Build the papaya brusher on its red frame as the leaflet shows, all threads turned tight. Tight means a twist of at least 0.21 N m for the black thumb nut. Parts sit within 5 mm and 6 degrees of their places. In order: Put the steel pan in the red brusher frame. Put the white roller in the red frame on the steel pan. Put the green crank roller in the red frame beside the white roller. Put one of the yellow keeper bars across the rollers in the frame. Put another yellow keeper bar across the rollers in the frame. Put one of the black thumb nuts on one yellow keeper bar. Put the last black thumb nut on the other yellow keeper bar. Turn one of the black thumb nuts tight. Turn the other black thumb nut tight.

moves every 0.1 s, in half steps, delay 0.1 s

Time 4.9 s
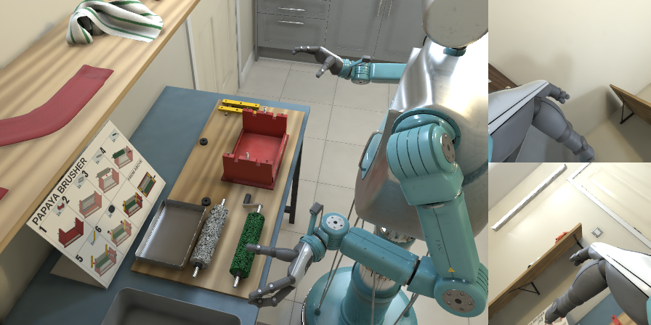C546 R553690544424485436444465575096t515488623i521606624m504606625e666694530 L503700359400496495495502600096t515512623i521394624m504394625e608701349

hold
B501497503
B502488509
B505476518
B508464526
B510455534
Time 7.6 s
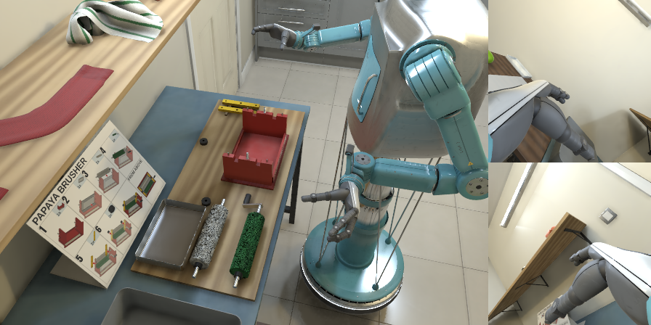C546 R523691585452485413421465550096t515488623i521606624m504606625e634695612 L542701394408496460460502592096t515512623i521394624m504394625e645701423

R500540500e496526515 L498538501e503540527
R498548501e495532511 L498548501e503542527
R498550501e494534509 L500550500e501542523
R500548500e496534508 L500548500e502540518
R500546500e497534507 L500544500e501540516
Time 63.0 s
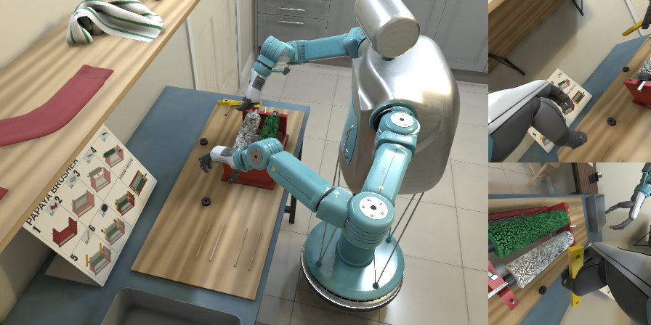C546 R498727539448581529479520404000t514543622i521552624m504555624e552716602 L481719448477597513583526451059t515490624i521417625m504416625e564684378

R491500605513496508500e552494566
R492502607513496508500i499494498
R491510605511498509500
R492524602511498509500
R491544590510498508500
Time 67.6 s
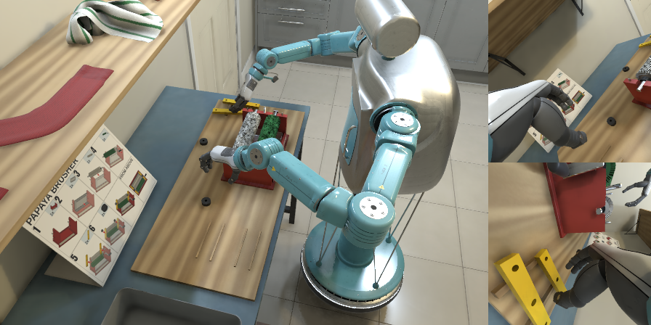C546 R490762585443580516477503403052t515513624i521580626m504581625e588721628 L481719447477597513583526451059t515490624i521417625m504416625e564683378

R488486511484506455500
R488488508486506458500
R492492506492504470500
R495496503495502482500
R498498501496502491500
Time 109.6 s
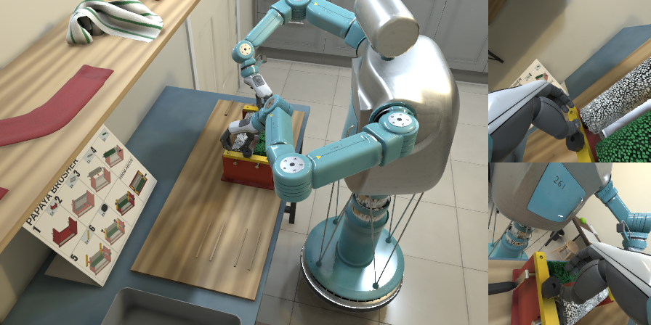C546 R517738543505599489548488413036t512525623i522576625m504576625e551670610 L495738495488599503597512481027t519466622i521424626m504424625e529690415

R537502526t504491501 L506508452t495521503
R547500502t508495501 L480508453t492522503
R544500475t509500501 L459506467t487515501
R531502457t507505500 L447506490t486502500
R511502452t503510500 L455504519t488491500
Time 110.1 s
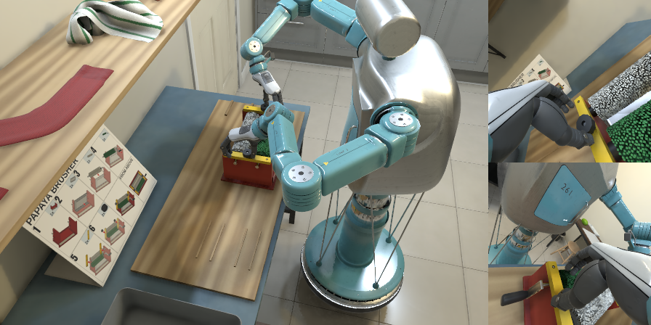C546 R526738545505599489548488413054t518507625i522576625m504576625e556669616 L493738487489599502598511481061t520500624i521424626m504424625e532690408

R487500456t498511500 L471502536t492485500
R466500475t495509500 L499500544t500483500
R456502496t493505499 L524500539t507486500e485498532
R462502523t494500499 L544502523t510492500e493498514
R473502542t495496500e502502503 L555504504t510501501e502504499
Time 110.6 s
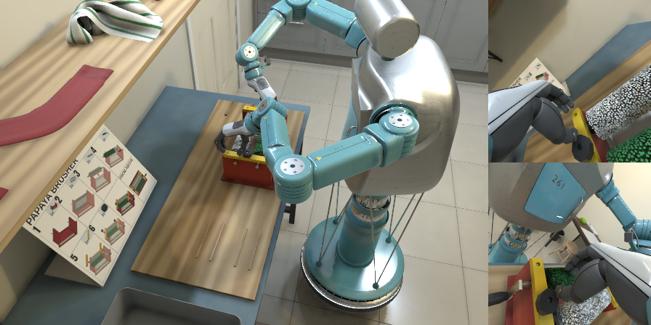C546 R520739538505599489548488413037t517524624i522576625m504576625e551670609 L490738494488599502597512481035t506474622i521424626m504424625e529690415

R495502547t498494501 L550506481t509510503e510502476
R512500543t501492501 L538508463t506518504
R513500534t504492501 L531508467t499525505
R505500521t507495501 L527508475t492530505
R497500507t504498501 L515510483t491527503
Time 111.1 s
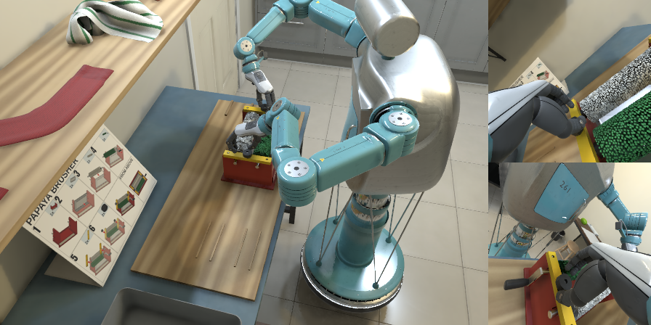C546 R519739549505599489548488413044t513517624i522576625m504576625e554670613 L500738491488599503597512481038t526477624i521424626m504424625e531690411

R497500502t501501500 Lt492508500
Lt494497499
Lt495493499
Lt497492499
Lt500495500
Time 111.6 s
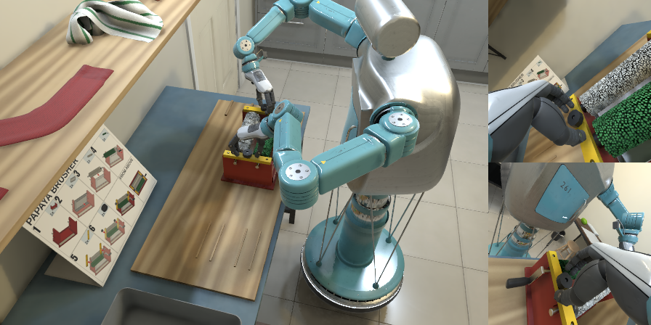C546 R519739550505599489548488413044t515517624i522576625m504576625e554670614 L501739490489599502597512481047t514486624i521424626m504424625e531690410

R504500499 L496500498
R525500490 L479500487
R543500481 L461500478t501500500
R544498468 L451500487
R531500457t501506500 L447500497t500496500
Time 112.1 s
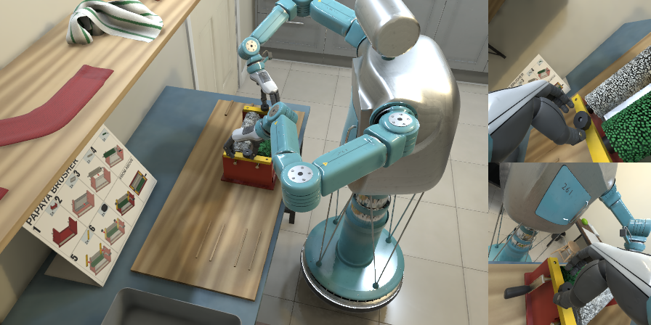C546 R524739547505599489548488413050t515511625i522576625m504576625e556669615 L496739487489599502598511481048t515487624i521424626m504424625e532690408

R507502449t499509500 L460500498t502493500
R484500455t497508500 L481500493t503493500
R466500475t495506499 L521500488t502497500
R456502496t494502499 L552500491t501500500e509496484
R460502520 L558500511t500501500
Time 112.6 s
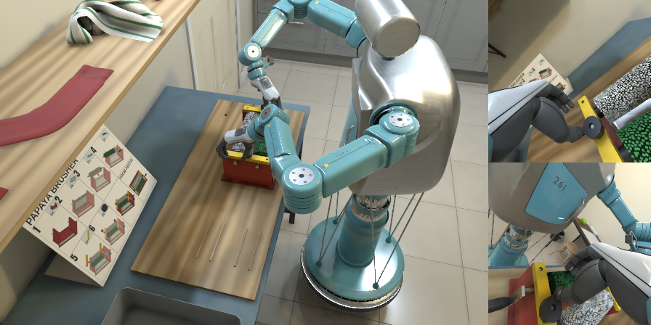C546 R523738538505599489548488413038t516523624i522576625m504576625e552668610 L493739485489599502597512481042t515481624i521424626m504424625e533690407

R471502539t498497500 L548500533
R492502549t500495501 L527502530
R511502545t501494501
R511500534t505493501
R503500522t508496501 L502500499t500501500
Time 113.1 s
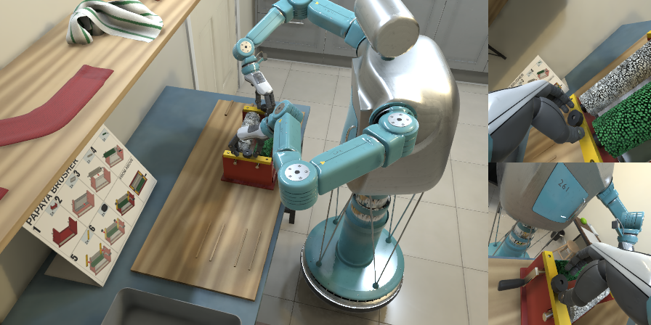C546 R519739547505599489548488413043t508518624i522576625m504576625e553670613 L501739490488599502597512481043t515482624i521424626m504424625e531690410

R498500511t507498501
Rt503500500
Rt500501500
Rt499502500
Rt499501500
hold
R504500499
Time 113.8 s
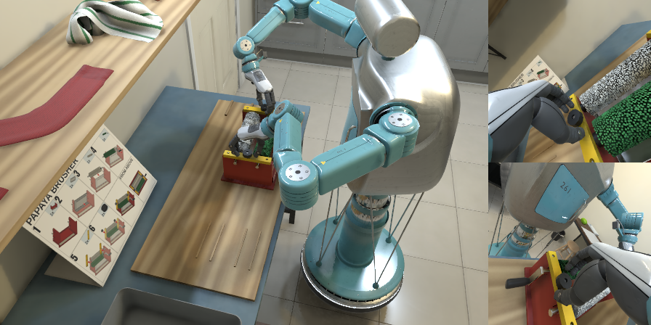C546 R519739549505599489548488413044t515517625i522576625m504576625e554671614 L501739490489599502597512481044t515483624i521424626m504424625e531690410

R523500492
R544500483
R544500468
R535500459t501506500
R525500469t499509499
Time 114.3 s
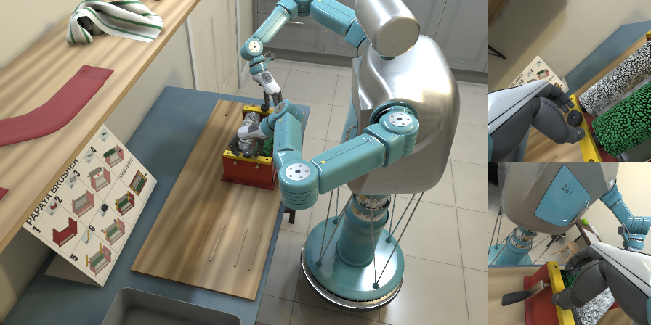C546 R526739545505599489548488413050t517511625i522576625m504576625e556669616 L501739490489599502597512481044t515483624i521424626m504424625e531690410

R515500490t497508499
R496500519t496512499
R473498542t496512499
R451500535e493502493
R443500516t500499500e475504473
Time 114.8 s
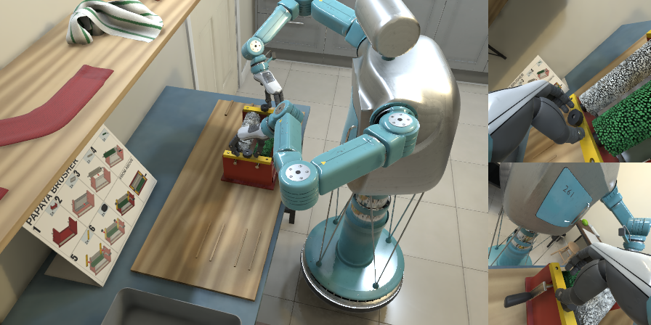C546 R525739548505599489548488413039t515522624i522576625m504576625e557669617 L501739489488599502597512481044t515483624i521424626m504424625e531690410

R459500504
R482500498t496495500
hold
Rt500498500
hold
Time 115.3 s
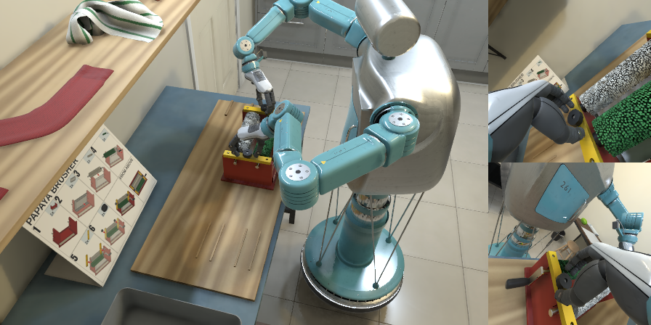C546 R519739549505599489548488413043t515518624i522576625m504576625e554670614 L501739490489599502597512481044t515483624i521424626m504424625e532690410

hold
R523500492
R544500480
R544500468 Lt500499500
R534502460t501506500 L500500500
R525502469t498509500
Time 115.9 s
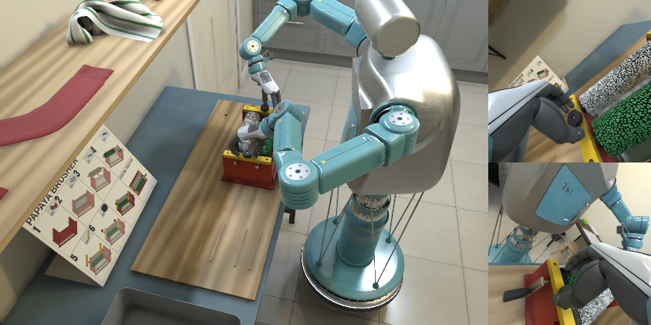C546 R525739546505599489548488413051t517510624i522576625m504576625e556668615 L501739490489599502597512481044t515483624i521424626m504424625e531690410

R517500489t496509500
R499498520t495512500
R476498543t495513499
R452500537
R442502517t500499500
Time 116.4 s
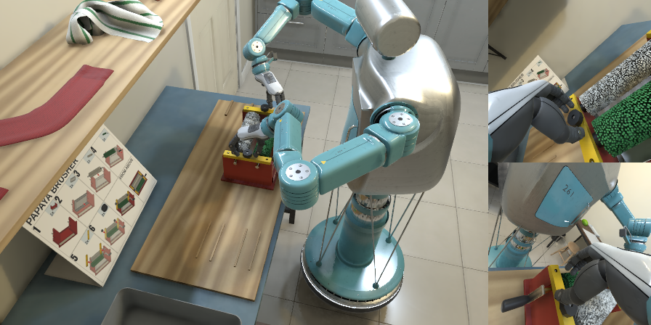C546 R527739547505599489548488413041t514520625i522576625m504576625e557669617 L501739489488599502597512481044t515483624i521424626m504424625e531690410

R458500502
R482500498t497495500
hold
Rt500498500
hold
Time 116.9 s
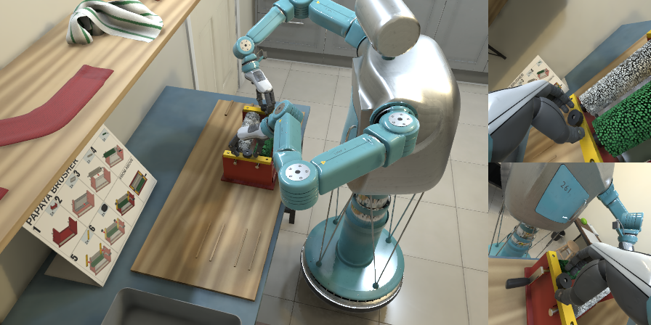C546 R519739550505599489548488413043t515518624i522576625m504576625e554670614 L501739490489599502597512481044t515482624i521424626m504424625e531690410

hold
R500480500
R501456502
R505438514
R510434532
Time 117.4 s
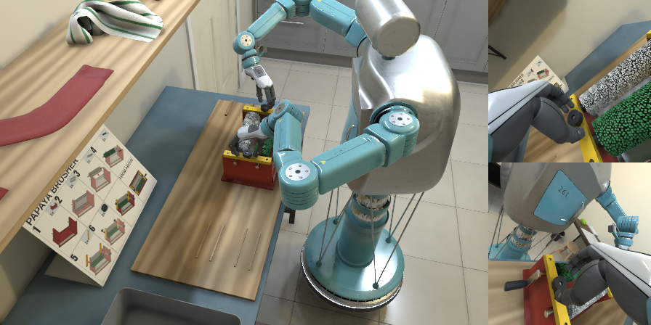C546 R519733550505599489548488413044t515517624i522576625m504576625e555668614 L501739490489599502597512481044t515482624i521424626m504424625e531690410

R514444560
R520462580
R524472593
R524474593
R523476588
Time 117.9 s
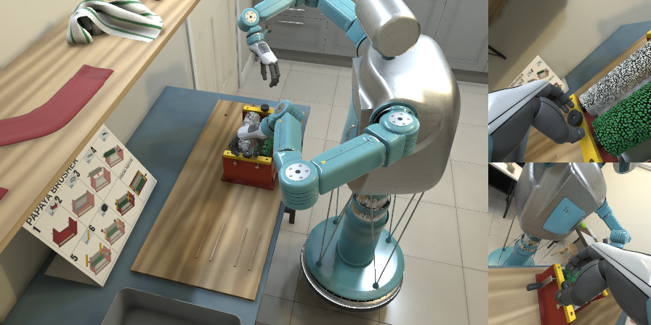C546 R524721569505599489548488413044t515517624i522576625m504576625e566664624 L501739490489599502597512481044t515482624i521424626m504424625e531690410

R519478579
R515484558
R509490535
R504496517
hold
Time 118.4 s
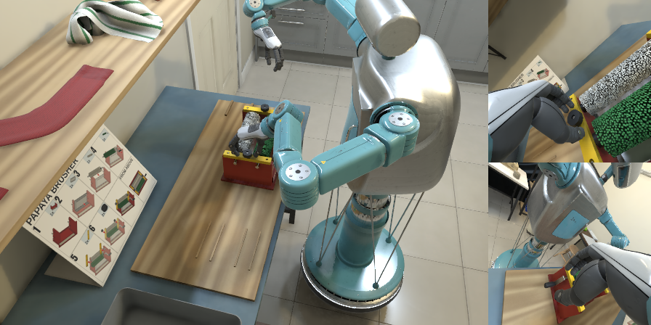C546 R528716585505599489548488413044t515517624i522576625m504576625e576665630 L501739490489599502597512481044t515482624i521424626m504424625e531690410

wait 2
R500500500
R501498504502502499500
R502496511502504499500
R502496518503506501500e512494504
R505494525506510501500e522490507
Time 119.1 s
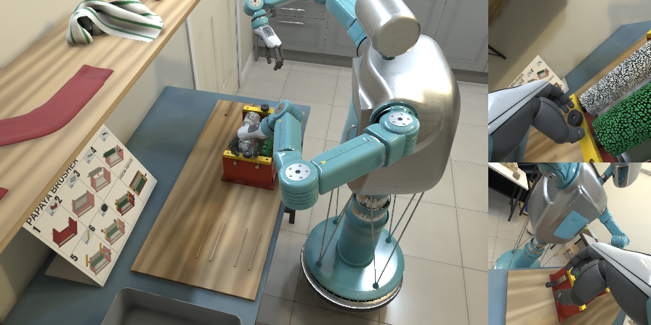C546 R528716586506599490547488412044t515517624i522576625m504576625e577665631 L501739490489599502597512481044t515482624i521424626m504424625e531690410

R508492533506512501500e526490509
R511490541506516501500e532492512
R512490547507518500500e538494513
R515492550507520500500e541496514
R519492553507522500500e544502516
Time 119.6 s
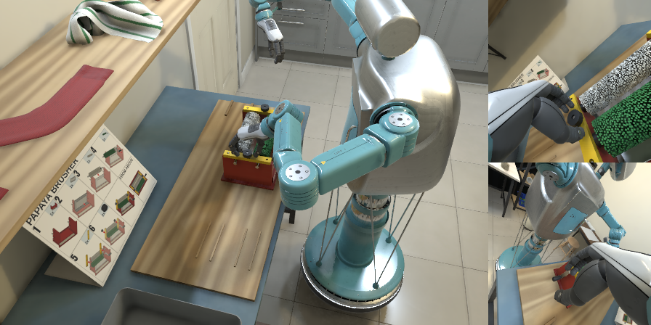C546 R531714596504600494535493407044t515517624i522576625m504576625e585663633 L501739490489599502597512481043t515482624i521424626m504424625e531690410

R523494552506524501500e550506517
R526496553504526499500e554510516
R527500551502528499500e552518516
R530504548499528498500e552526516
R531510542498526497500e551532514
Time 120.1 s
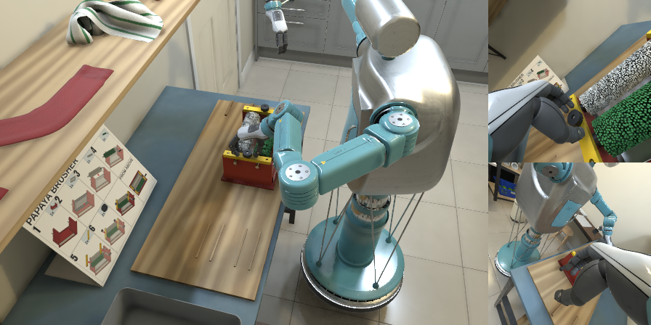C546 R537712610503600497513497401044t515517624i522576625m504576625e598665638 L501739490489599502597512481043t515482624i521424626m504424625e531690410

R529516536495524496500e544536511
R525524527492524496500e538548510
R520528515489522495500e533556507
R515532504487518495500e522560504
R506534491487514495500e513560501
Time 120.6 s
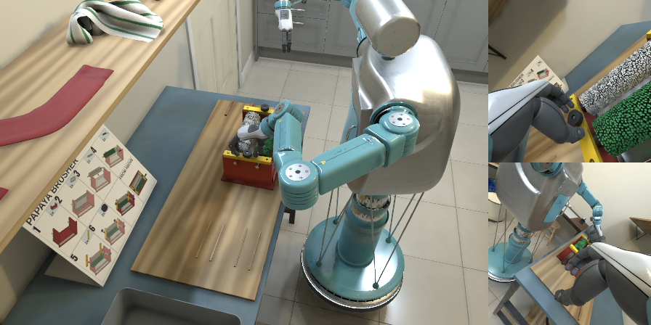C546 R544717618504599490489490401044t515517624i522576625m504576625e610677641 L501739490489599502597512481043t515482624i521424626m504424625e531690410

R498534479487510495500e500564500 Le500504500
R489532466487506495500e491568497
R479528454485500496500
R473526446487496495500e462562490
R468518437489494495500e452554486
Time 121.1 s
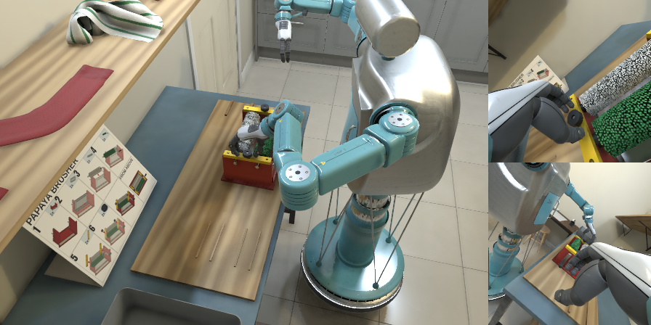C546 R543726611508597476481478404044t515517624i522576625m504576625e609695641 L501739490489599502597512481043t515482624i521424626m504424625e531691410

R465512430492490496500e443546483
R462506422493482500500e433538480
R460500419493474504500e424528476
R461496418494466509500e418522471
R464492418495460513500e414512466
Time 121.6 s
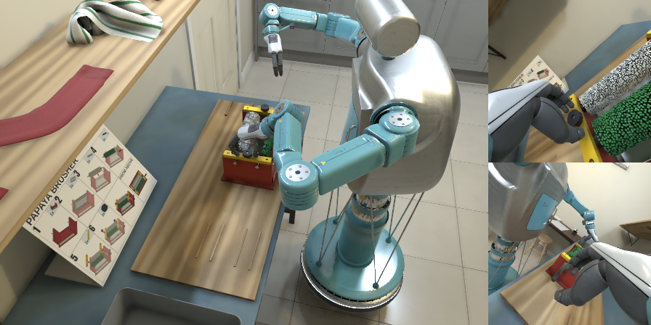C546 R533729591514595471494471404044t515517624i522576625m504576625e592707636 L501739490489599502597512481043t515482624i521424626m504424625e531691410

R466488417497456517500e414500462
R470484419500456517500e416488460
R475482423503456515500e422480459
R480480431506458516500e426472458
R482478437507460514500e433466458
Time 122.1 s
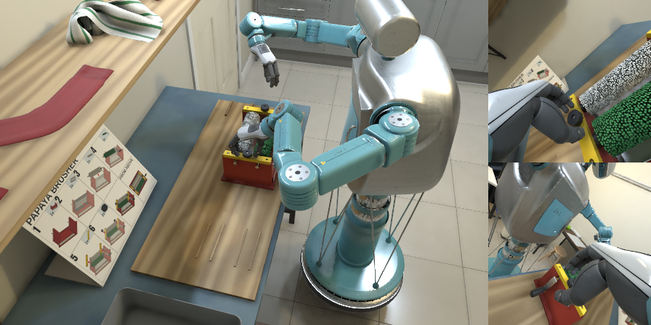C546 R525726570513596475536472411044t515517624i522576625m504576625e569706625 L501739490489599502597512481043t515482624i521424626m504424625e531691410

R486478444510464515500e440462458
R488478450512468514500e449460460
R491480458512470511500e457458464
R493484464512474511500e463460467
R493484471511478509500e470462470
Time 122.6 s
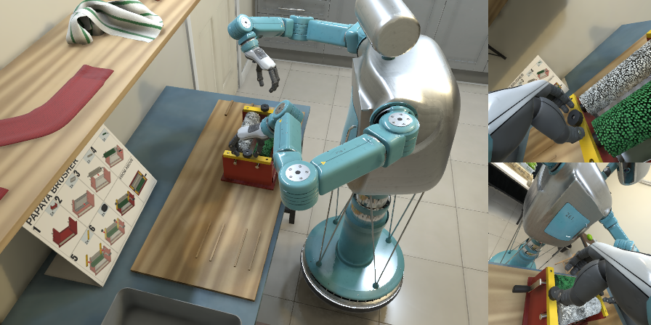C546 R521720556507599488566487426044t515517624i522576625m504576625e554695614 L501739490489599502597512481043t515482624i521424626m504424625e531691410

R495486479510482508500e479468476
R498488482509486506500e484476480
R498492487509488506500e485476481
R498494489505492504500
R499496496504496502500
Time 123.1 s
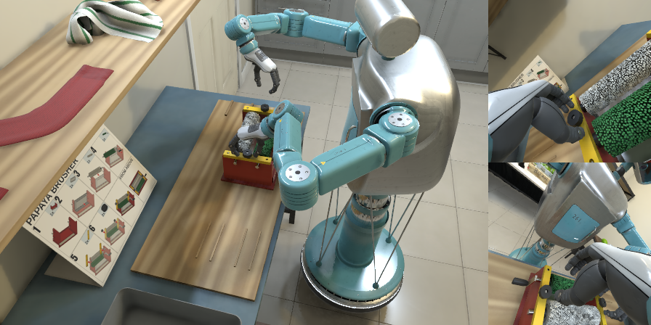C546 R519717550501600499578498437044t515517624i522576625m504576625e548687608 L501739490489599502597512481043t515482624i521424626m504424625e531691410

hold
R500500500
hold
hold
R500520500
R500544500
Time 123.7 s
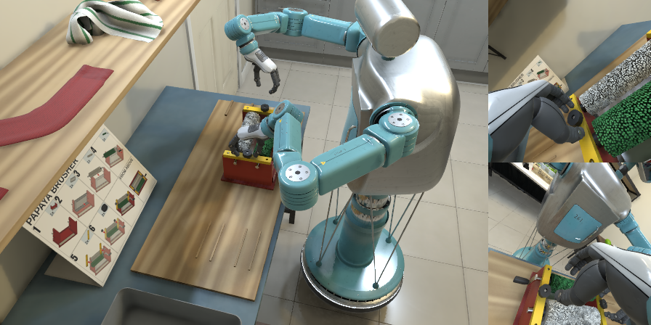C546 R519716550500600500579500439044t515517624i522576625m504576625e547686607 L501739490489599502597512481043t515482624i521424626m504424625e531691410

R497570499
R497582499497500499500e504536502
R498574501e504530502
R500558500
R500542500
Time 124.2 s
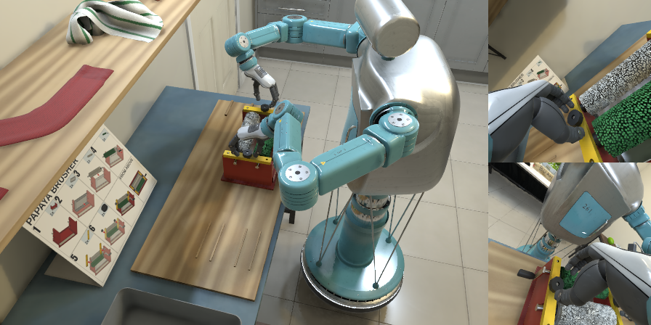C546 R519733549501600499579499439044t515517624i522576625m504576625e548694608 L501739490489599502597512481043t515482624i521424626m504424625e531691410

R500530500
R500516500
hold
hold
R500502500502498499500t500506500i500496500m500495500 L498504501498514494500t500495500i500506500m500505500
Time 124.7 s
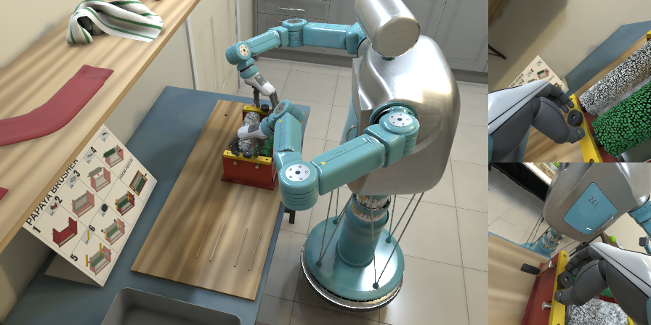C546 R519740549500600499579499439044t515517624i522576625m504576625e549698608 L501739490488599502597512481043t515482624i521424626m504424625e531691410

R500504500 L499506503495528486500e508482483
R500504500i500496500m500495500 L497506502494532484500i500506500m500505500
R500504500502500499500t500506500i500496500m500495500 L497506502495530486500t500496500i500506500m500505500
Ri500496500m500495500 L498504501499520491500i500506500m500505500
R500504500t501505500i500496500m500495500 Lt499496500i500506500m500505500
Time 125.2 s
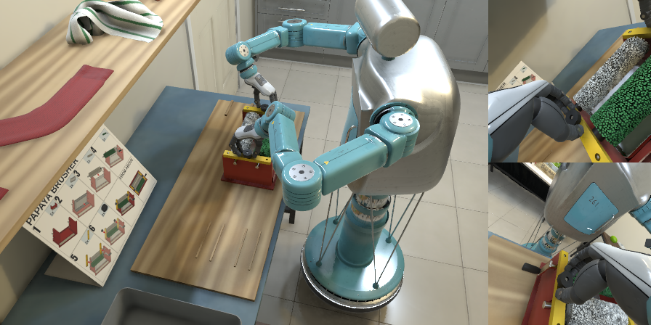C546 R518740550500600500579500439035t514521625i521571625m504570625e549697607 L501740490499600500592501460032t516478624i521431626m504430625e533688407

Rt501506500i500496501m500495500 Lt499496500i500507499m500505500
Rt501507499i500496500m500495500 L500504500t499501500i500505499m500505500
Rt500507500i500495500m500495500 Li500502499m500505500
Rt501508498i499495499m500498499 L500504500499500498500t501485496i499510497m501503498
R500506500500506500500t502522494i499486496m500494497 L502504499499506498500t503470490i499518493m501507496
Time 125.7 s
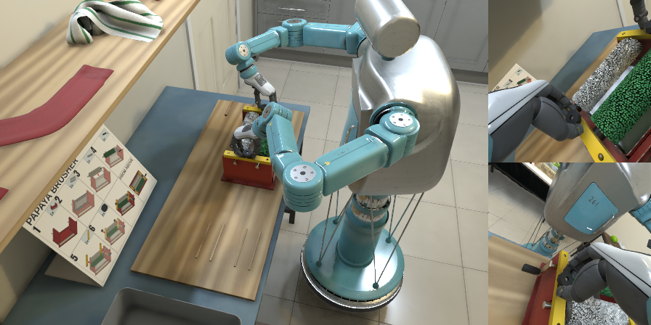C546 R518740550500600501579500439025t515524625i522566626m504564626e549697607 L501740490500600500590500457026t515477625i521436626m504437626e533688407

R500506500500516500500t504535486i499478492m500489495 L502502499500516500500t504460484i498525490m501511495
R500506500500540500500t505539483i499475490m500487494 L502502499500542500500t504462484
R500504500500566500500t506539483i498475490m501487494 L502502499499570498500i500526489
R500504500500578500500m501487494e547500555 L499502496500582500500t502464485
R500504500500582500500 L501502497500586500500t499465485i505527489m501511495
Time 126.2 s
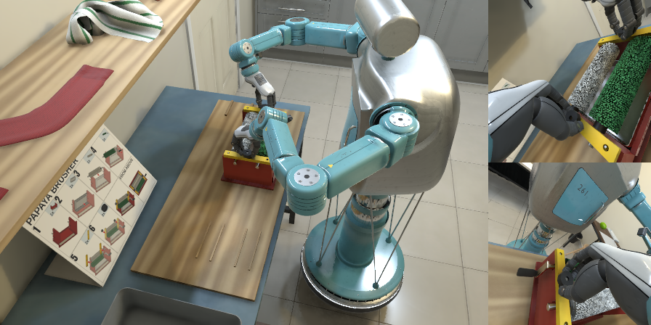C546 R518740550500600501560501420021t511527624i523564625m503562625e553698613 L501740491501600500574499432021t519473624i515436625m503437625e536687403

R498504501500582500500 L501502497500586500500
R497504499500582500500 L499502498500586500500t497465485
R498504501500582500500 L499502498500586500500
R500504500498580501500e543486536 L499502498500586500500
R500504500497580499500t503538483i502474489m501489495 L499502498500586500500t495465485i504528488
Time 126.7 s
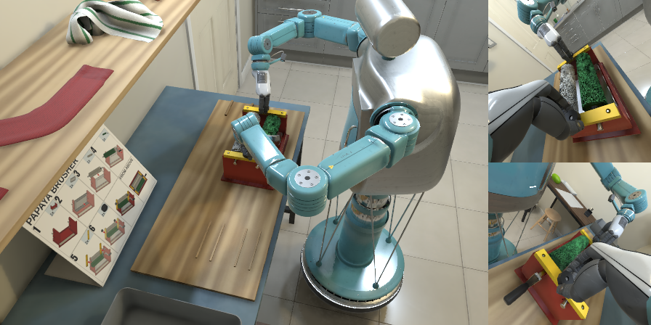C546 R518740550500600501490501401021t516527624i518565625m503561624e566697625 L502740490500600499504499400021t520473624i515436625m503437624e535689404

R500504500499580498500 L499502498500584500500e470510559
R500504500500572500500 L499502498500576500500
R500504500500560500500 L500502500500562500500i496522491m501513495
R498504501498536501500 L498502501500536500500i494520492
hold
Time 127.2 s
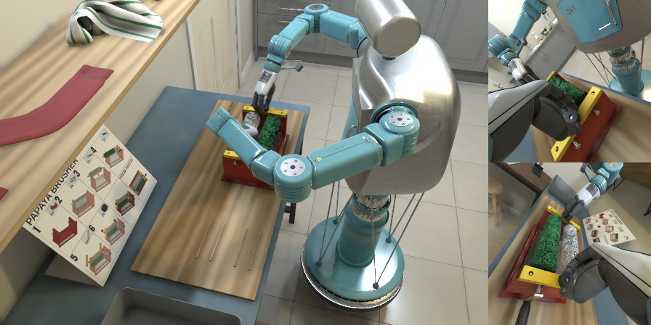C546 R518740550500600500431500427021t508527624i520564625m503562625e571695630 L502740490500600500440500420021t515473624i525439625m504436625e528692418

Rt514538483i500476490m502487495 L498502504498504501500i498523490
hold
R497502502501502497500
Li501525489
hold
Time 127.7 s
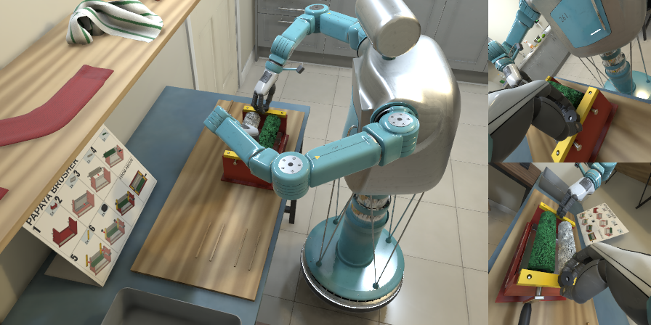C546 R518740550500600500427500431020t509528624i525563625m504562625e572695630 L502740489500600500435500424022t515473624i519437625m503436625e527692419

R499502498500506500500t514538483 L495502503500504500500
R499504498500532500500 L493502504501526502500
R499504498500560500500 L494502502499548503500
R500504500499572498500t516538483i495476490 L494502502498558501500e481492558
R498504501499572498500 L494502502498560501500
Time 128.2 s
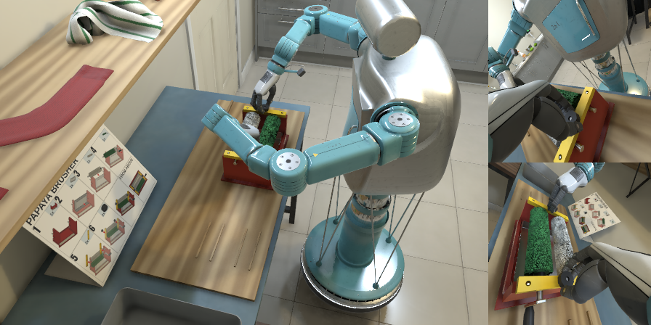C546 R518740550500600500414500449019t508528623i525562625m504562625e570696629 L502740489500600500422500437021t517473624i517437625m503437625e526692424

R500504500500568500500t519538483 L496502501500556500500t494465485i504528488m501511495
R501502497500564500500t520537482i488478489 L497502499500552500500t490466485i504529487
R499502496500554500500t522536483i487476488 L499502498498546501500t486466485i505529488
R498502497502544499500e463504467 L501502494496540501500t481467484m501507496
R497502499502528499500t524537482i490474487m501487495 L501502490496526501500
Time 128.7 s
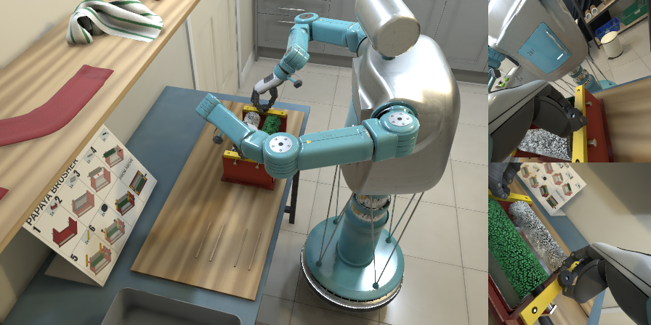C546 R518740550499600499400499503015t506531623i530561625m504562624e561700621 L501740491500600502403500478017t530470623i516435626m504441623e523691437

L502502492496514501500i505530487
hold
Rt525537481m502487495
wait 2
Rt514520494i494484494m501493498 Lt487483495i504518494m501503499
Rt499500500i500499500m500499500 Lt501500500i500500501m500501500
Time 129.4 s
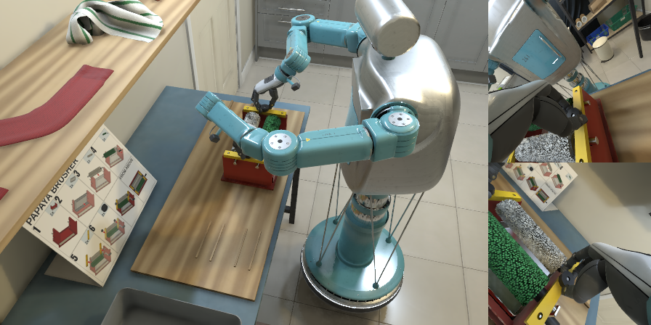C546 R518740550499600499401500512018t507530623i527562625m502563625e559700618 L501740491500600502401500485016t531469623i515434626m503441623e523691438

Rt499499500i500501500m500501500 Lt500501500i500499500m500499500
Rt500499500i500501500m500502500 L502500492t499502500i500498500m500498500
R498502501t501499499i500502499m500503500 Lt498502500i500498499m500497500
R498498501t501499500i500502500m500504501 L500498493t498503500i499498499m500497500
R498488501t504493500i499508500m500511501 L500486493t493509501i501493499m501490500
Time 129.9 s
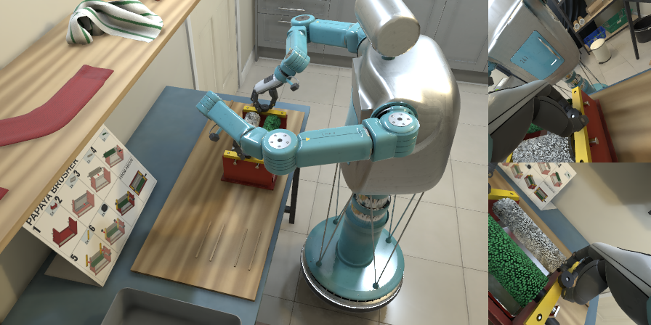C546 R518740550500600500401500514023t506526623i528565625m502564624e558700618 L502740490500600501401500488022t532471623i514430626m503438624e523691439

R500476500t508488501i496515500m500517501 L500474493t487514502i503491499m500487501e499480498
R502472499t509490501i495512500m502510500 L501472497t487510501i505493499e499476498
R500478500t505496501i496505500m502503500 L500480500t491505501i503498500m501494501e500480500
R500488500i497499500 L500490500t495500500i504501500
Ri498498500
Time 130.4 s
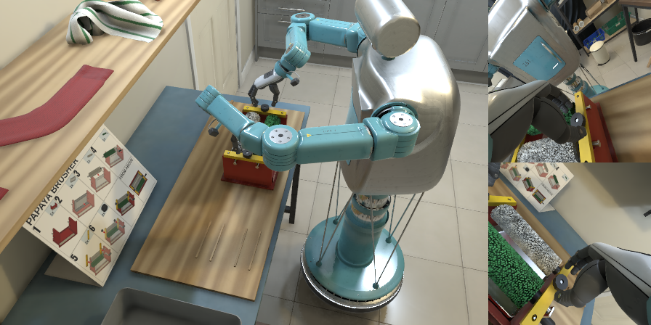C546 R518735550500600500401500515047t514516624i523578625m504577625e557697618 L501735489499600500401499489045t518483624i519422625m503424625e522687438

Lt498499500
Rt501501500
L501500502t499500500
hold
L500500500
hold
